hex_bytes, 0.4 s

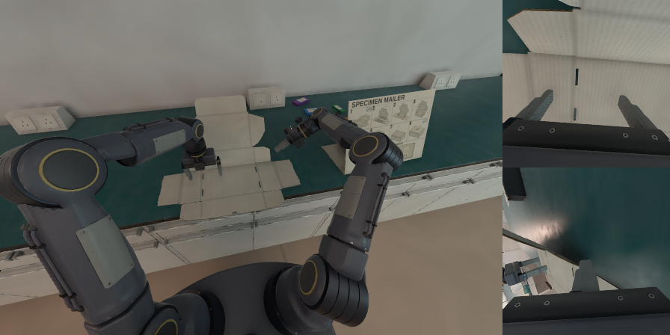R 123 530 585, -75 65 -12, 64 76 12, 0. L -186 529 429, 2 100 0, 99 -2 17, 110. Base. Camera 573, 0 75 66, 100 0 0

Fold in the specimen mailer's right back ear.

82480E80C8157D2813FFF7F281D80D83680780400C800800800
